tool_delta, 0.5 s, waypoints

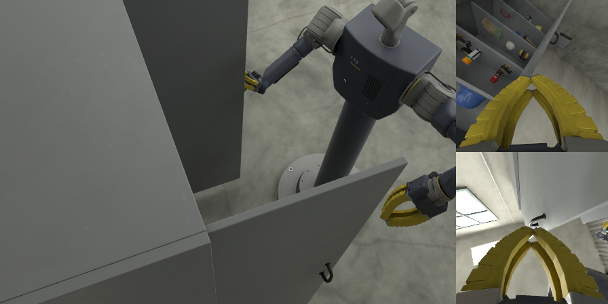R 49 1705 1298, -44 -79 -43, 66 5 -75, 0. L 416 1203 460, -60 79 -11, 70 45 -55, 0. Camera 2621, 0 88 48, 100 0 0

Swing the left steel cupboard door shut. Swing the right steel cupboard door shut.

R600450554491532511501 L420533569526491471501
